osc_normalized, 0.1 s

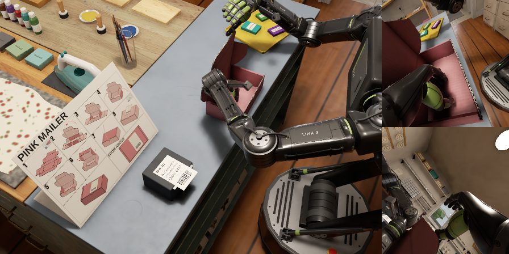R 509 -81 1158, 40 85 -33, -16 42 90, 70, tips 15 4 125, 21 89 126, 4 89 125, -13 90 122, -27 91 109. L 462 3 881, -20 7 -98, 2 100 6, 45, tips 15 -17 125, 21 -77 126, 4 -77 125, -13 -77 121, -27 -80 109. Base. Camera 341 941 1955, 18 -59 -79, -96 -28 -1

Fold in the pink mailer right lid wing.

[0.063, -0.045, 0.029, 0.092, 0.008, -0.065, -0.50, 0.000, 0.000, 0.000, 0.000, 0.000, 0.000, 0.000, 0.000, 0.000, 0.000, 0.000, 0.000, 0.000, 0.000, 0.000, 0.000, 0.000, 0.000, 0.000, 0.000, 0.000, -0.13, 0.000, 0.000, 0.000, 0.000, 0.000, 0.000, 0.000, 0.000, 0.000, 0.000, 0.000, 0.000, 0.000, 0.000, 0.000, 0.000, 0.000, 0.000]
